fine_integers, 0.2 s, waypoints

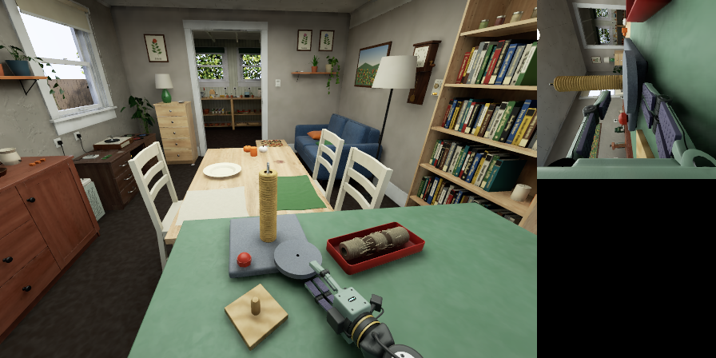R 672 -21 50, 80 60 -10, -8 -6 -99, 50. Base. Camera 247 18 519, 89 18 -42, 20 -98 0
67201,-2144,4965,-15375,7730,-6937,5010,0,0,0

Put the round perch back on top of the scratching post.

69356,-689,4965,-15425,7696,-6974,5012,39,47,0
